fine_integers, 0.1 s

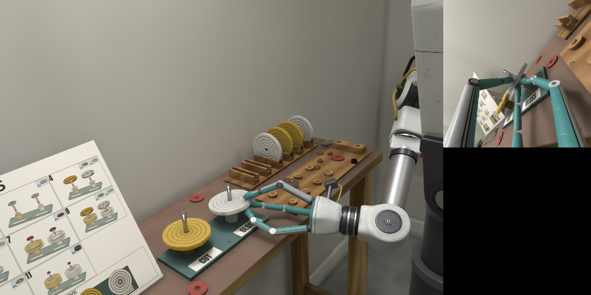R 401 68 50, 90 44 4, 3 3 -100, 12, tips 0 -16 198, 8 6 197, -8 7 197. Base. Camera -158 565 515, 72 -57 -39, -65 -75 -10
40118,6754,5015,-13504,8484,-8741,1197,0,-1649,19767,833,634,19690,-783,654,19732,0,0,0

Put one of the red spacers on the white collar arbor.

38961,6168,5062,-13530,8539,-8693,1203,0,-1553,19768,998,730,19689,-950,749,19732,2,-1,0
